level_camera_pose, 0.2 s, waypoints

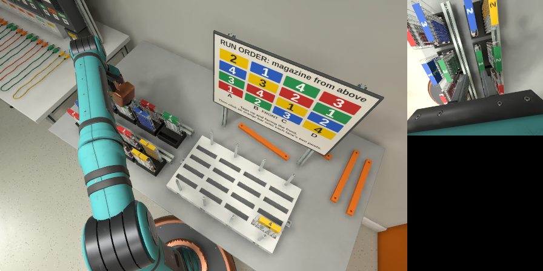R -357 732 562, 1 100 0, 53 0 85, 29. Base. Camera 905, -3 88 48, 100 3 0
R411683391501600500553500585029 B500500500

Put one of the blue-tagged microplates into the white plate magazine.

R396686403500600500553500585029
